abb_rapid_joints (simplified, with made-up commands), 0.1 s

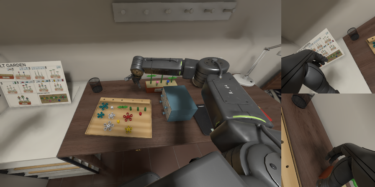R joints 90 38 -98 89 60 -70 49, 614 -190 153, -11 -21 -97, 99 7 -12, 47, tips 12 9 105, 20 69 106, 5 69 106, -9 33 55, -18 33 50. L joints 156 77 -133 119 88 -74 40, 459 336 353, 0 0 -100, -100 0 0, 81, tips 13 10 103, 18 -89 104, 3 -90 105, -11 -90 102, -24 -88 86. Torso joints 672. Base. Head -21 46. Camera 129 -28 593, 65 -25 -72, -35 -93 0
T_ROB_R: MoveAbsJ [90.1,38.1,-97.7,88.7,59.7,-70.2,49.4], v10, fine, tool0;
T_ROB_R: g_MoveTo 47.4;
T_ROB_R: Set_thumb [12.3,9.1,104.8];
T_ROB_R: Set_index [20.3,68.9,105.5];
T_ROB_R: Set_middle [5.3,69.1,105.6];
T_ROB_R: Set_ring [-8.7,33.4,55.2];
T_ROB_R: Set_little [-18.0,32.6,50.0];
T_ROB_L: MoveAbsJ [155.8,77.4,-132.9,119.2,88.1,-74.3,39.8], v10, fine, tool0;
T_ROB_L: g_MoveTo 80.6;
T_ROB_L: Set_thumb [12.6,10.4,103.3];
T_ROB_L: Set_index [17.7,-89.1,104.2];
T_ROB_L: Set_middle [3.4,-89.5,105.2];
T_ROB_L: Set_ring [-10.5,-90.1,102.1];
T_ROB_L: Set_little [-23.7,-87.9,85.7];
Set_torso [672.0];
Set_base [0.0,0.0,0.0];
Set_head [-20.8,45.8];

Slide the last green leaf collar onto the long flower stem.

T_ROB_R: MoveAbsJ [88.1,31.9,-101.2,92.2,56.5,-71.8,51.1], v300, fine, tool0;
T_ROB_R: g_MoveTo 47.2;
T_ROB_R: Set_thumb [12.4,9.5,104.8];
T_ROB_R: Set_index [20.2,69.1,105.5];
T_ROB_R: Set_ring [-8.8,33.4,55.1];
T_ROB_R: Set_little [-17.7,32.5,50.1];
T_ROB_L: MoveAbsJ [155.7,77.6,-133.0,119.3,87.9,-74.2,39.9], v10, fine, tool0;
Set_torso [673.4];
Set_base [0.2,0.0,0.0];
